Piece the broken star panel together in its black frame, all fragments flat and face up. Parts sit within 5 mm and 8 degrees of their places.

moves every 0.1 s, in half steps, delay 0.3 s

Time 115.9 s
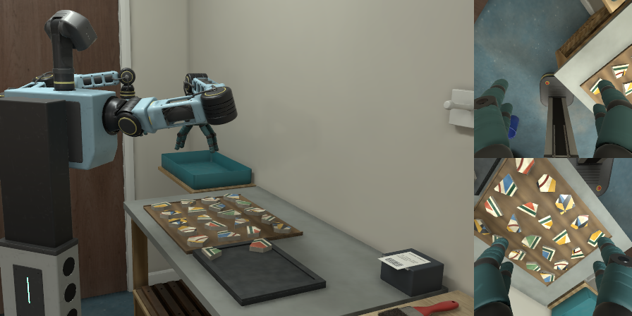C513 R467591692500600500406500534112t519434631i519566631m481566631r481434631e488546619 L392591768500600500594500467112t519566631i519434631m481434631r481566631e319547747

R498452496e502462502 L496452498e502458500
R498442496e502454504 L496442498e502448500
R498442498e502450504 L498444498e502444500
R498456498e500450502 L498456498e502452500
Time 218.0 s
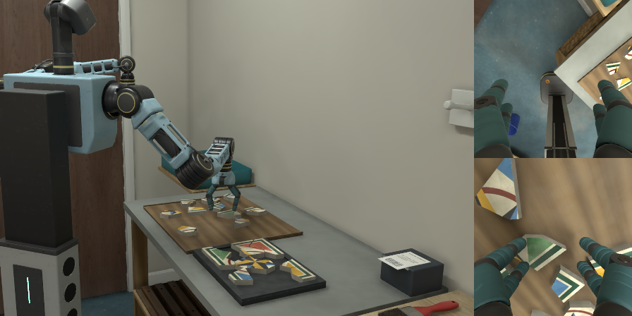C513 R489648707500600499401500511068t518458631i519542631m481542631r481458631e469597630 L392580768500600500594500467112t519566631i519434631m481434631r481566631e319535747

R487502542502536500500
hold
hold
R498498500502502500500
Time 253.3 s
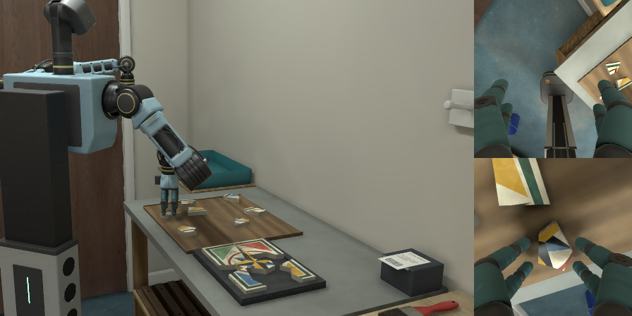C513 R441652704500600500504500400056t519463631i519536631m481536631r481464631e468598632 L392580768500600500594500467112t519566631i519434631m481434631r481566631e319535747

hold
Rt500506500i500494500m500494500r500506500
Rt500512500i500488500m500488500r500512500
Rt500512500i500488500m500488500r500512500
Rt500501500i500497500m500497500r500503500
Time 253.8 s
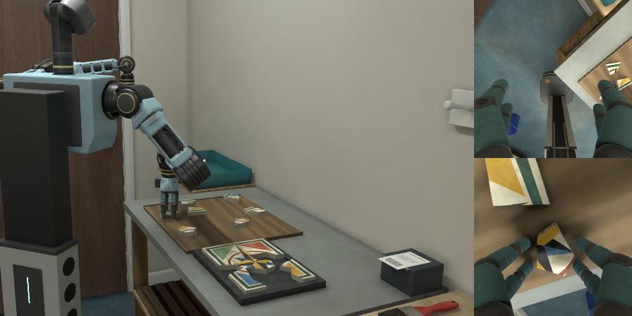C513 R441654704500600500504500400056t519463631i519536631m481536631r481464631e467599632 L392580768500600500594500467112t519566631i519434631m481434631r481566631e319535747

Rt500501499i500496498m500493498r500507498
Rt500505498i500490497m500486496r500513497
R500496498t500508498i500487496m500484495r500516496
R500480498i500489497m500484496
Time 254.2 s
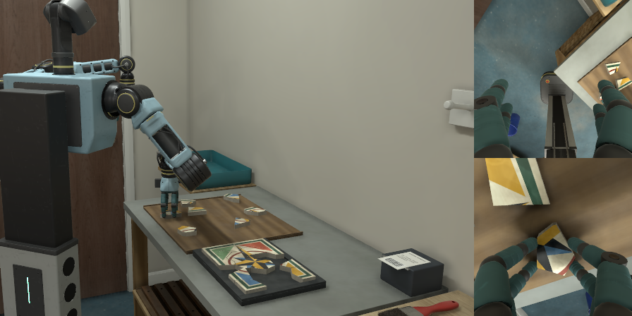C513 R441654704500600500504500400037t519473631i519527631m481530632r481470631e467599632 L392580768500600500594500467112t519566631i519434631m481434631r481566631e319535747

R500462498500502500500i500491498
R503454494500510500500m500485497e518486502
R510458483500522500500e526476495
R524470467500544500500e527470473
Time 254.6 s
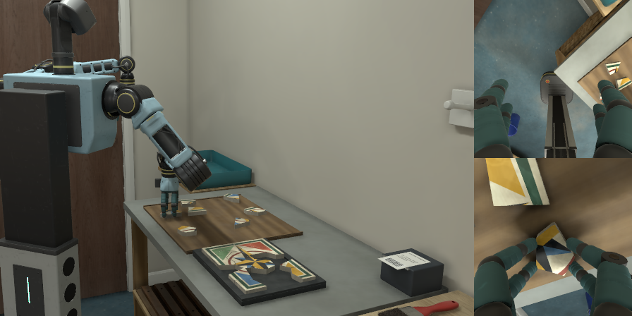C513 R442654704500600500504500400035t519473630i519524630m481529631r481471631e468598632 L392580768500600500594500467112t519566631i519434631m481434631r481566631e319535747

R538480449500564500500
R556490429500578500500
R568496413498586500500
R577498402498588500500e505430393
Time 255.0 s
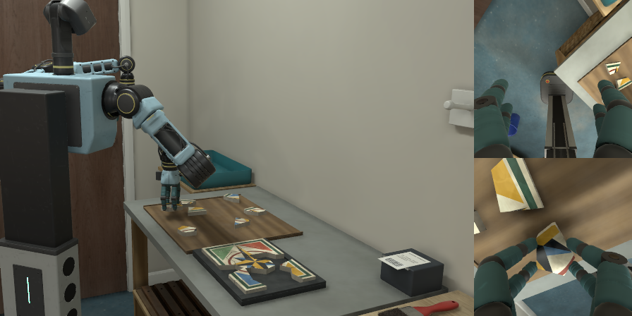C513 R443647702500600500492500400035t519473630i519524630m481529631r481471631e471595630 L392580768500600500594500467112t519566631i519434631m481434631r481566631e319535747

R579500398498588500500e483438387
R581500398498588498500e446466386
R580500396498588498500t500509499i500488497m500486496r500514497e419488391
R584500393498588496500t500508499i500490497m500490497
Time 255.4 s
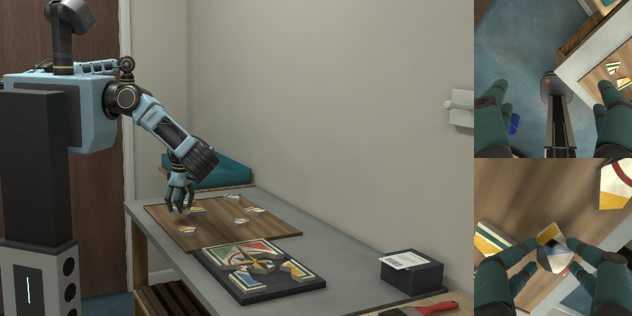C513 R454646688499600501447500415035t519473630i519524630m481529631r481471631e474585614 L392579768500600500594500467112t519566631i519434631m481434631r481566631e319535747

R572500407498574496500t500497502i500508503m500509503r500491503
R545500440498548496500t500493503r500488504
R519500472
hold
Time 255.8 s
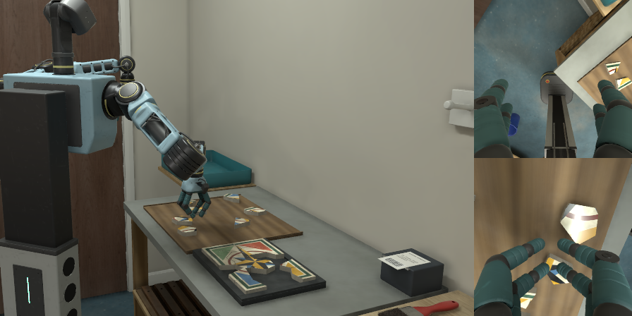C513 R468645672499600501412499453011t519484628i519511627m481511627r481489627e463581595 L392580768500600500594500467112t519566631i519434631m481434631r481566631e319535747

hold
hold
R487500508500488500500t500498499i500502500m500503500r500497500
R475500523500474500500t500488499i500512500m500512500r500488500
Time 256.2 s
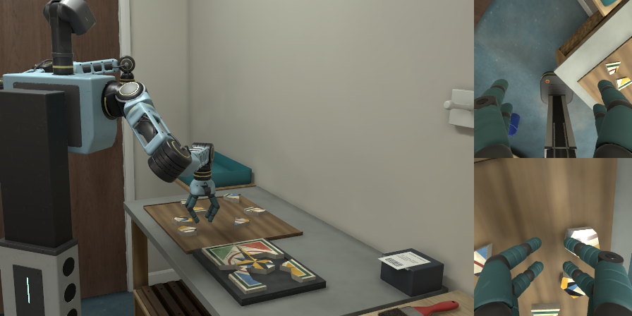C513 R474646664500600500404500472029t519477631i519522631m481522631r481478631e456580590 L392579768500600500594500467112t519566631i519434631m481434631r481566631e319535747

R450502552500450500500t500489500i500511500
R429504577500430500500
R414504591500416500500
R414504591500414500500
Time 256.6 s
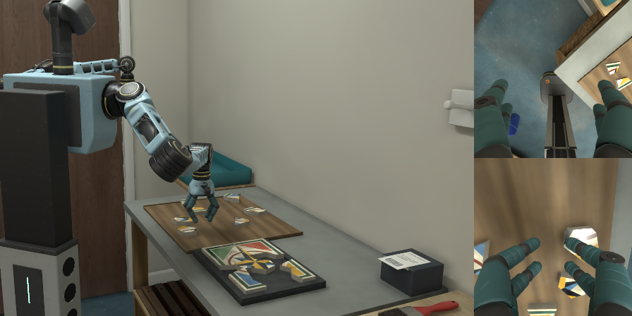C513 R472646665500600500406500467035t519474631i519525631m481526631r481474631e457580591 L392579768500600500594500467112t519566631i519434631m481434631r481566631e319535747

R430502573500428500500
R450500550500448502500
R471500528502470502500
hold
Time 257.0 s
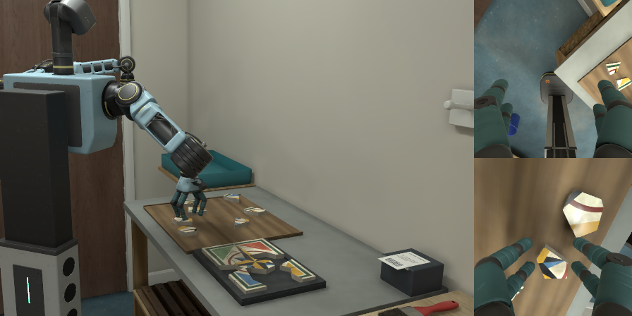C513 R460647680501600500429500430051t519466631i519534631m481534631r481466631e471581605 L392580768500600500594500467112t519566631i519434631m481434631r481566631e319535747

R494498503
hold
hold
hold
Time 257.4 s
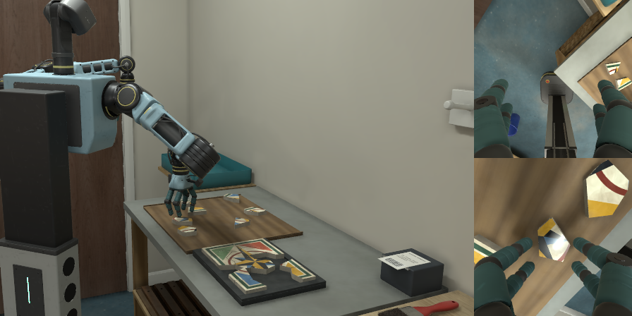C513 R454647686501600500447500415051t519466631i519534631m481534631r481466631e475584613 L392579768500600500594500467112t519566631i519434631m481434631r481566631e319535747

hold
R496500498
hold
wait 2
R502498496500492500500t500497500i500503500m500503500r500497500
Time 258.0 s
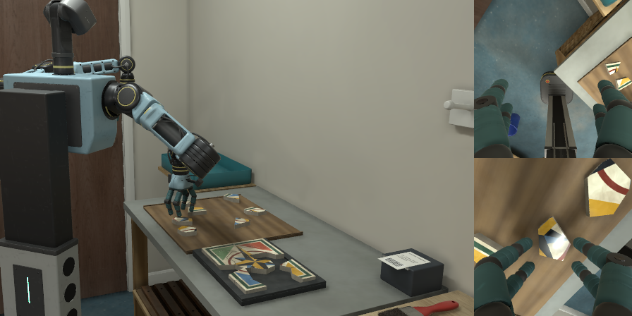C513 R454647686500600500447500415051t519466631i519534631m481534631r481466631e475584613 L392580768500600500594500467112t519566631i519434631m481434631r481566631e319535747

R507498495500486500500
R511498493500480500500
R511500493500480500500
R507500493500484500500
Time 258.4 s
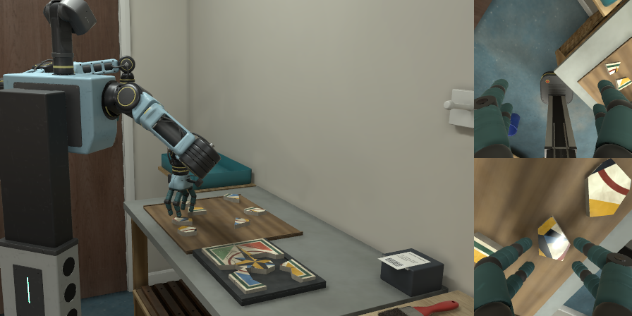C513 R454647686500600500449500414054t519465631i519535631m481535631r481465631e475584613 L392580768500600500594500467112t519566631i519434631m481434631r481566631e319535747

R504498496
hold
hold
hold
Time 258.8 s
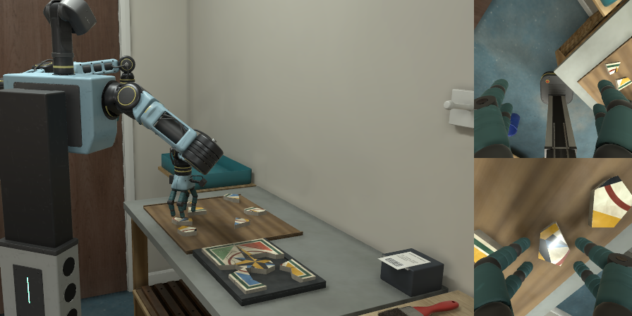C513 R456647685500600500458500409057t519463631i519536631m481537631r481463631e477580613 L392580768500600500594500467112t519566631i519434631m481434631r481566631e319535747

hold
R498500498
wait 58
R500514498
R502528500500498500500
R502534500
R500526500
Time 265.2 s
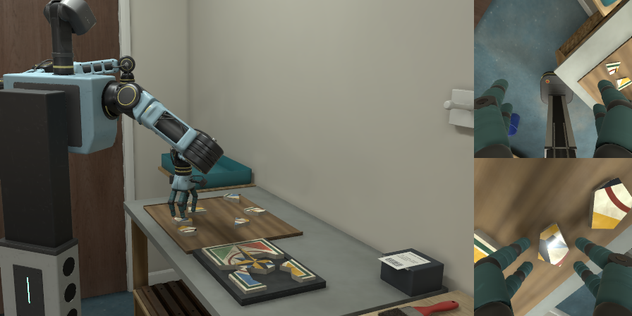C513 R456647685500600500459500409057t519463631i519536631m481537631r481463631e477580613 L392580768500600500594500467112t519566631i519434631m481434631r481566631e319535747

R498514500
hold
hold
R498500498
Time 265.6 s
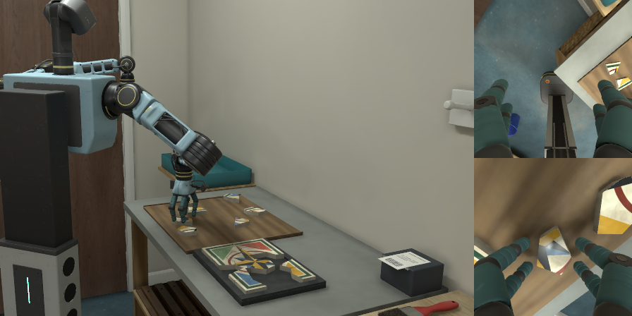C513 R456652685500600500460500408057t519463631i519536631m481537631r481463631e476582613 L392580768500600500594500467112t519566631i519434631m481434631r481566631e319535747

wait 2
Rt500512500i500488500m500488500r500512500
hold
Rt500512500i500488500m500488500r500512500
Rt500500499i500499500m500499500r500502500
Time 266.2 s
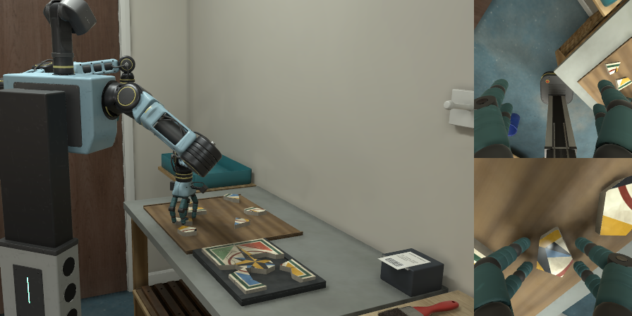C513 R456653685500600500460500408056t519464631i519536631m481537631r481463631e476582613 L392580768500600500594500467112t519566631i519434631m481434631r481566631e319535747

Rt500501499i500497499m500493499r500507499
Rr500507498
R498488498
R498470498i500498499
R501460494500504500500t500505499i500494499m500490498r500510498
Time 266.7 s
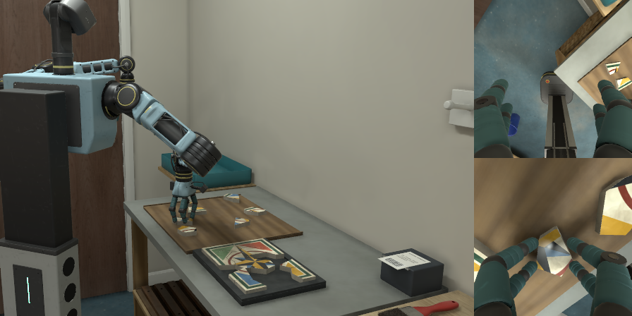C513 R456653686500600500460500408036t519474631i519526631m481531631r481470631e476582613 L392580768500600500594500467112t519566631i519434631m481434631r481566631e319535747

R507460489500514500500t500506499i500493499m500491498r500508499
R515472476500532500500t500499501i500502502m500501501r500498502e497482474
R516484478500530498500t500500501i500500501m500499501r500500501
R510494483500520498500t500498501i500503501m500502501r500498501
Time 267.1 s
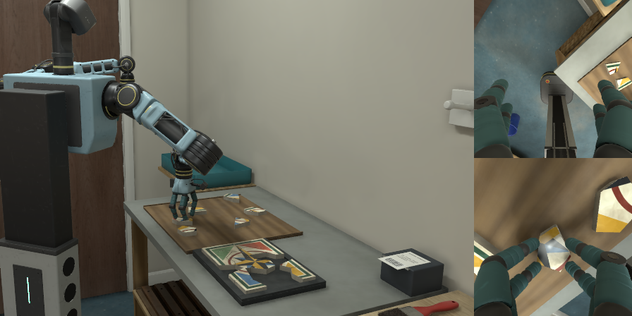C513 R456649685500600500459500409030t519476630i519523630m481524630r481477630e477580613 L392580768500600500594500467112t519566631i519434631m481434631r481566631e319535747

Rt500502499i500496499m500497499r500504499
Rt500500501i500501501m500501501r500500501
Rt500500501m500501501
R496500500500498500500t500490501i500511501m500511501r500489501
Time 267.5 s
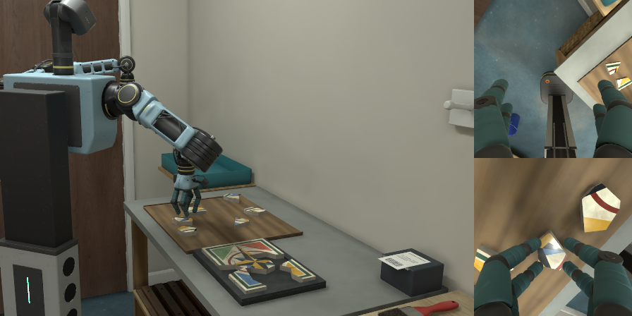C513 R459646682500600500446500416027t519478631i519521631m481521630r481478630e476578609 L392579768500600500594500467112t519566631i519434631m481434631r481566631e319535747

R489506507500490500500t500485500i500516500m500515500r500484500
R482510516500484500500r500486500
R477512523500478500500
R479510523500478500500m500504500
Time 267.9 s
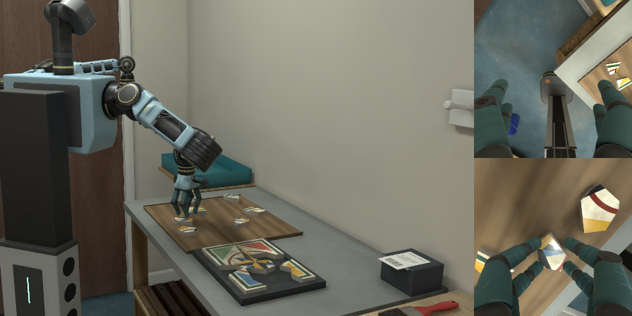C513 R459646682500600500446500416030t519476631i519523631m481523631r481477631e476578609 L392580768500600500594500467112t519566631i519434631m481434631r481566631e319535747

R484504514
hold
hold
R498498498
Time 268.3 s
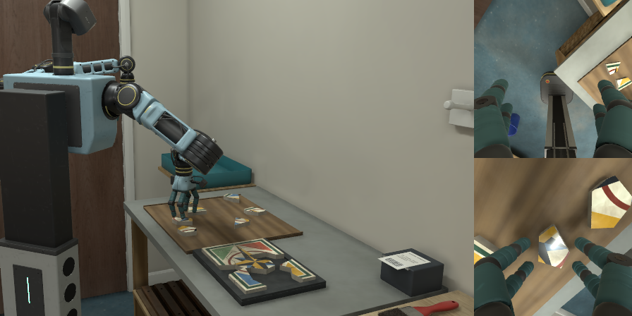C513 R456648686500600500455500411057t519463631i519536631m481536631r481464631e477581613 L392580768500600500594500467112t519566631i519434631m481434631r481566631e319535747

hold
R500500500
R498512500
R498528498
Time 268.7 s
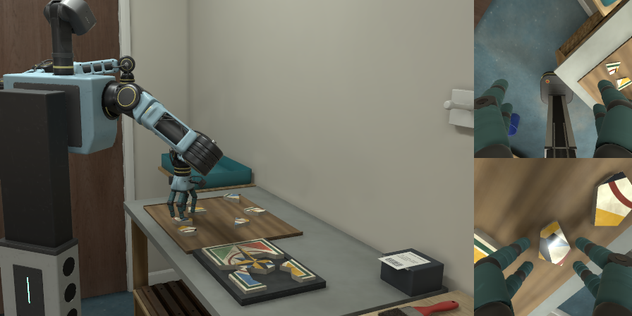C513 R455648686500600500458500409057t519463631i519537631m481536631r481464631e476582614 L392579768500600500594500467112t519566631i519434631m481434631r481566631e319535747

R498534498
R500530498
R498518498
R498510498
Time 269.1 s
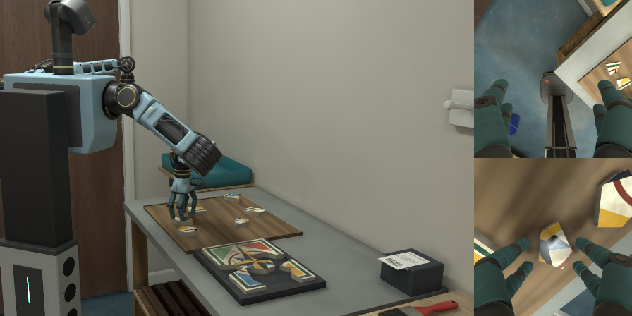C513 R455651686500600500458500409057t519463631i519537631m481536631r481464631e476582614 L392580768500600500594500467112t519566631i519434631m481434631r481566631e319535747

hold
hold
hold
Rt500508500i500492500m500492500r500508500
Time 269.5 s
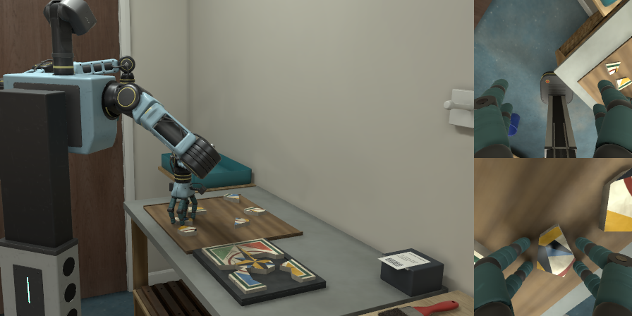C513 R455654686500600500458500409057t519463631i519537631m481536631r481464631e475584614 L392580768500600500594500467112t519566631i519434631m481434631r481566631e319535747

Rt500512500i500488500m500488500r500512500
Rt500512500i500488500m500488500r500512500
Rt500500499i500499499m500498499r500502499
Rt500500499i500497499m500494498r500506498
Rt500504498i500491497m500486496r500513496
R498492498t500507498i500488497m500484496r500515496
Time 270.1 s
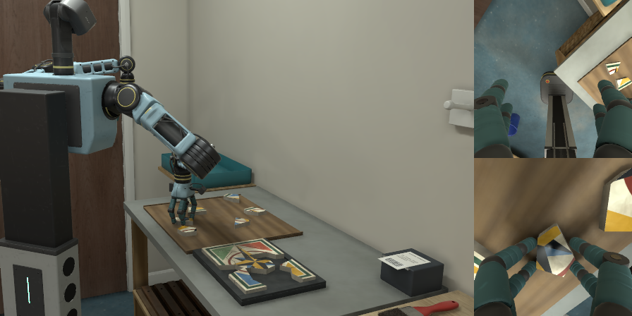C513 R455655686500600500458500409038t519473631i519528631m481530632r481470632e475584614 L392580768500600500594500467112t519566631i519434631m481434631r481566631e319535747

R498474498
R500456496500504500500i500491498
R505452491500512500500r500514497
R514458480500526500500
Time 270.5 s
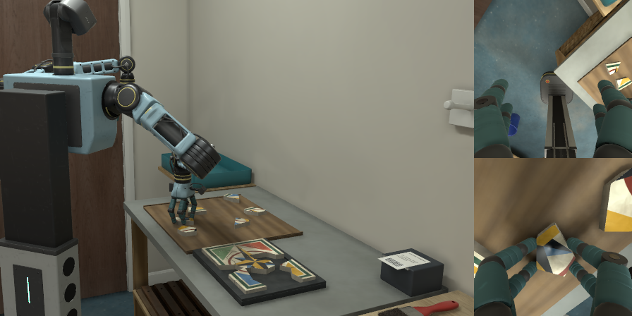C513 R455654686500600500458500409035t519473630i519525630m481529631r481471631e475584614 L392580768500600500594500467112t519566631i519434631m481434631r481566631e319535747

R528472462500548500500
R540482445500568500500e474478435
R556490427500580500500e447488412
R568496411500586500500e420500401
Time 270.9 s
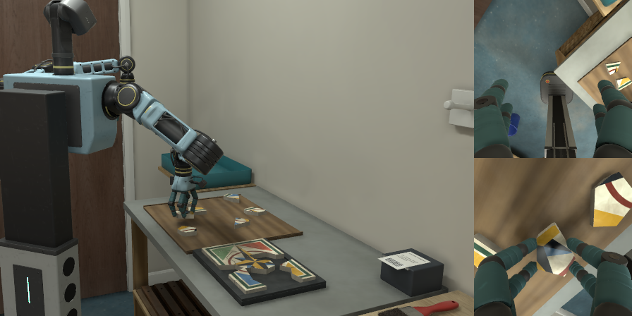C513 R456647685500600500452500412035t519474630i519525630m481529631r481471631e477580613 L392580768500600500594500467112t519566631i519434631m481434631r481566631e319535747

R579498400500588498500e392516404
R584500395498588498500e376532420
R584500393498588498500e370544443
R584500391498590498500e383544466
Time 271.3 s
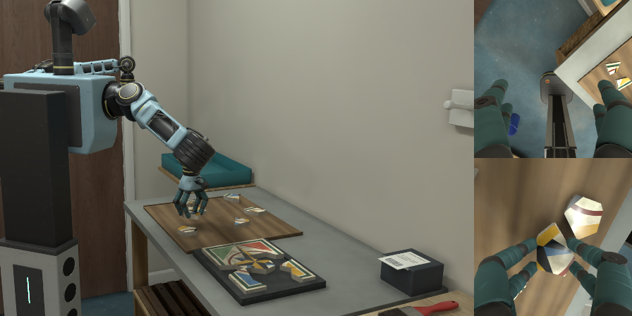C513 R465645675499600501420500439035t519474630i519525630m481529631r481471631e469577599 L392580768500600500594500467112t519566631i519434631m481434631r481566631e319535747

R582500392498590498500e396550486
R580502394498590498500e419542499
R578502394498588500500e444534507
R578502396498588500500
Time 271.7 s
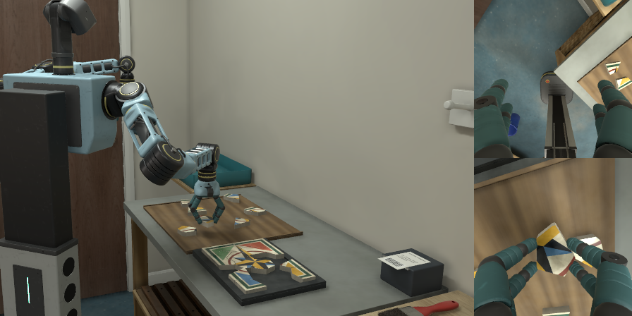C513 R479645657499600501401499487035t519474630i519525630m481529631r481471631e448583587 L392580768500600500594500467112t519566631i519434631m481434631r481566631e319535747

R580502396498588500500
R582502396498588498500
R580500396498588498500
R581500398500588498500
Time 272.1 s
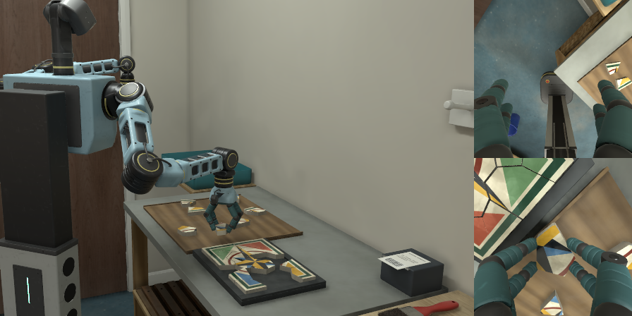C513 R493645640499600501407499538035t519474630i519525630m481529631r481471631e437588587 L392580768500600500594500467112t519566631i519434631m481434631r481566631e319535747

R579502400500590500500e532502514
R575504404500588500500e540500513
R567508416498586500500
R554510431498580498500
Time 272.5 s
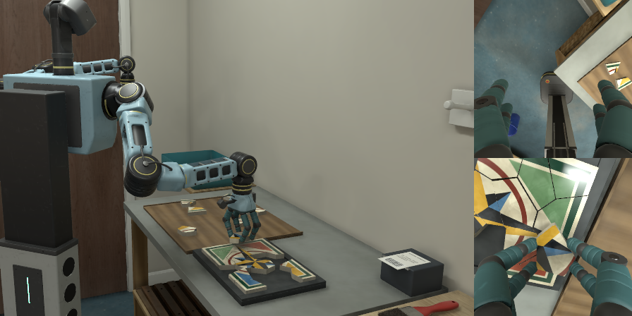C513 R507645622500600500438500579035t519474630i519525630m481529631r481471631e438591589 L392579768500600500594500467112t519566631i519434631m481434631r481566631e319536747

R537510453498564498500
R521508471500544498500
R508506485500524498500
hold
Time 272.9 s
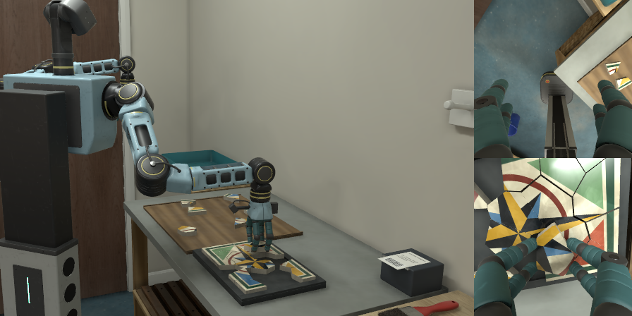C513 R520646607499600501484499599035t519474630i519525630m481529631r481471631e445591592 L392580768500600500594500467112t519566631i519434631m481434631r481566631e319536747

hold
hold
R498504500498508500500
R500508502500514500500
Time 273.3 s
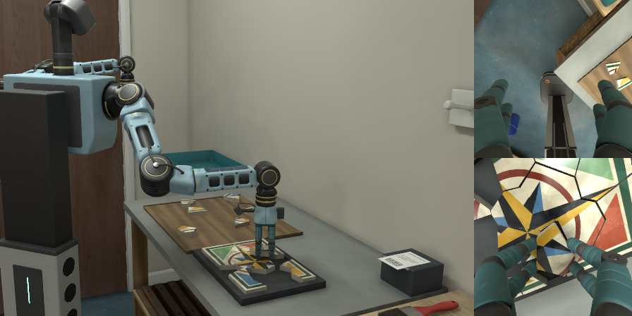C513 R523647603500600501504499600035t519474630i519525630m481529631r481471631e446592593 L392580768500600500594500467112t519566631i519434631m481434631r481566631e319536747

R500510502
hold
R498506500500502500500
R496506498
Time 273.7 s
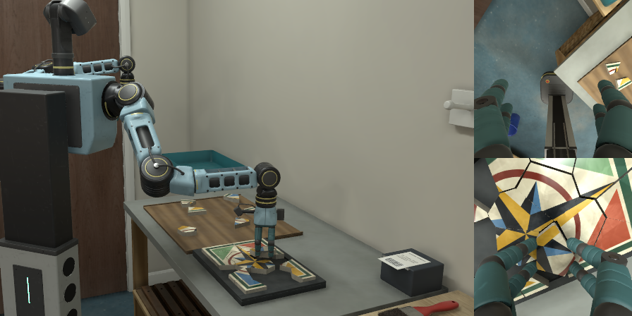C513 R523648603500600500509500600035t519474630i519525630m481529631r481471631e446592594 L392580768500600500594500467112t519566631i519434631m481434631r481566631e319536747

R496506500
R494504501
hold
hold
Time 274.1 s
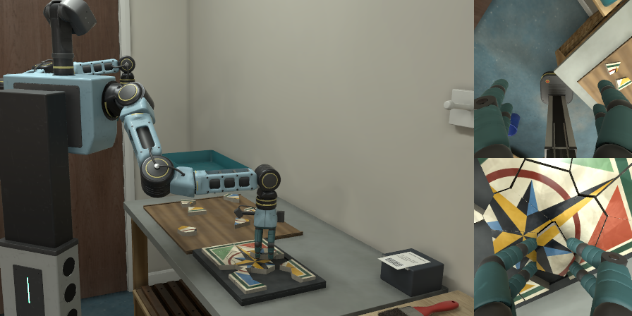C513 R523650603500600500511500599035t519474630i519525630m481529631r481471631e447593594 L392580768500600500594500467112t519566631i519434631m481434631r481566631e319536747

hold
Rt500502500i500496499m500492499r500507499
R498496498t500499500i500499500m500499500r500499500
R498494498t500498500i500502500m500502500r500498500
R498490498t500497500i500504500m500504500r500497500
R498474498m500503500r500498500
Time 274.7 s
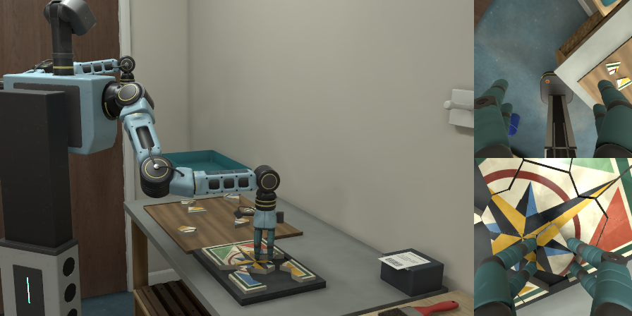C513 R523650604500600500511500599035t519473630i519525630m481530631r481471631e446593594 L392580768500600500594500467112t519566631i519434631m481434631r481566631e319536747

R498458498t500498500i500504500
R498446500t500498500i500504500m500500501
R496442498t500498501i500503501m500500501
R498440498t500498501i500503501
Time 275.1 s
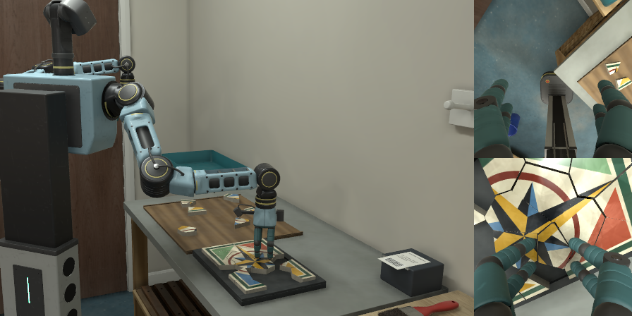C513 R523648603500600500511500599042t519470630i519528630m481533631r481468631e446593594 L392580768500600500594500467112t519566631i519434631m481434631r481566631e319536747

R498442498
R498458500m500500499
hold
hold
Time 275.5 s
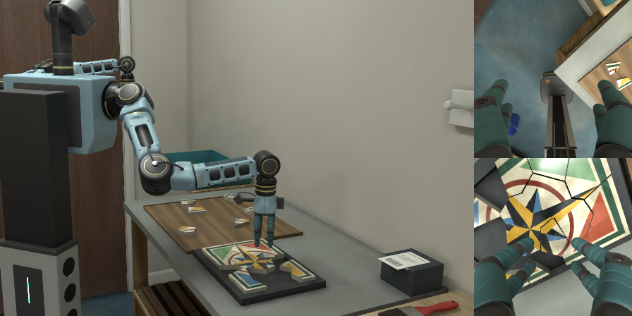C513 R523638604500600500511500599048t519468631i519532631m481533632r481468631e447591592 L392580768500600500594500467112t519566631i519434631m481434631r481566631e319536747

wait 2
R498500502500498500500
R496506521502488502500e505506511
R494516555504470504500e513514521
R492528602507446505500e520520532
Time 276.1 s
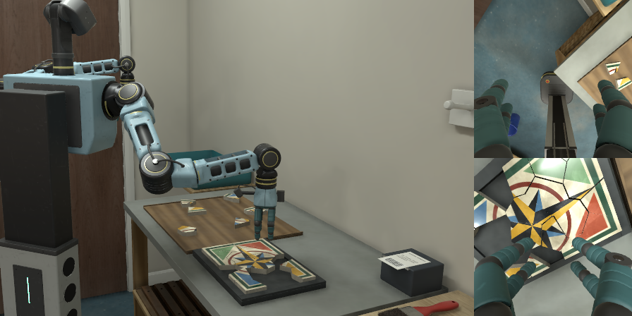C513 R523635604500600500511500599049t519467631i519533631m481533631r481468631e447589591 L392580768500600500594500467112t519566631i519434631m481434631r481566631e319536747

R485536649509418507500e529526543
R472536693513392507500e537530556
R456530727517370506500e542532567
R435520749520352502500e546530579
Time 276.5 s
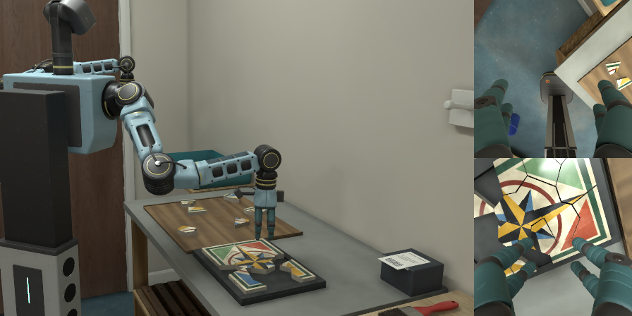C513 R522637611498600502496498600049t519467631i519533631m481533631r481467631e449591594 L392579768500600500594500467112t519566631i519434631m481434631r481566631e319535747

R412506760522336499500e549526587
R391492757524324495500e549518593
R373478739523316491500e550510597
R360468712521316487500e548502595
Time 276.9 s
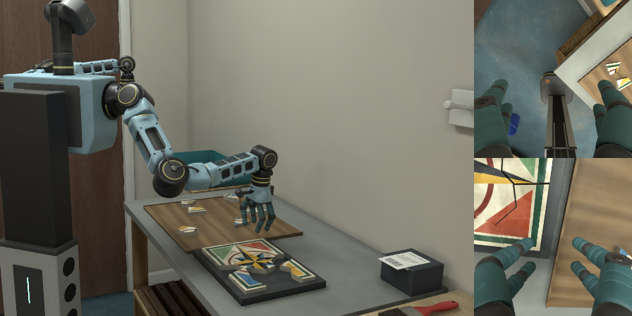C513 R516643647491599505433490574049t519467631i519533631m481533631r481467631e456596605 L392580768500600500594500467112t519566631i519434631m481434631r481566631e319535747

R354464678518320486500e545496589
R358464642514328484500e542488582
R368468606510340485500e539484572
R382474574506356485500
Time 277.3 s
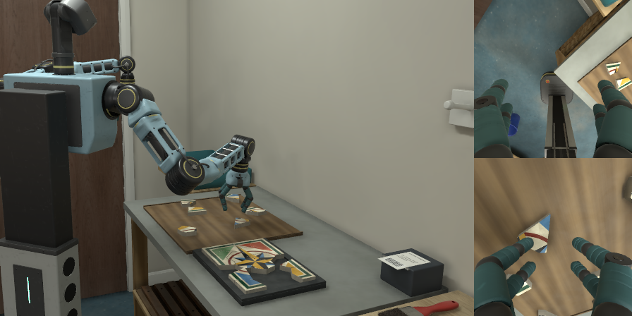C513 R497641689489599505403491478049t519467631i519533631m481533631r481467631e464598620 L392580768500600500594500467112t519566631i519434631m481434631r481566631e319535747

R401482548503378488500
R421488528501400490500
R443492515499424492500
R462494506500450496500e512486519
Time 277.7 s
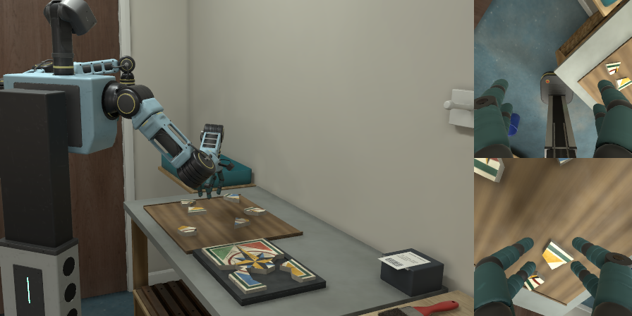C513 R475636710495600502461500408049t519467631i519533631m481533631r481467631e471596633 L392580768500600500594500467112t519566631i519434631m481434631r481566631e319535747

R480496502500474498500
R492498499500490500500
hold
R498498498
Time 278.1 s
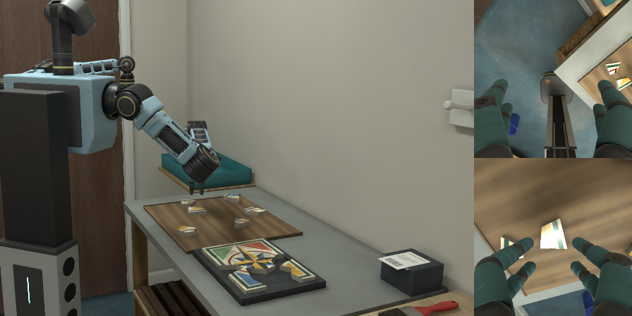C513 R465635714500600500510500401049t519467631i519533631m481533631r481467631e474593639 L392579768500600500594500467112t519566631i519434631m481434631r481566631e319535747

hold
hold
R498530498t500491500i500509500m500509500r500491500e506492499
R498562498e505494495
R498586498
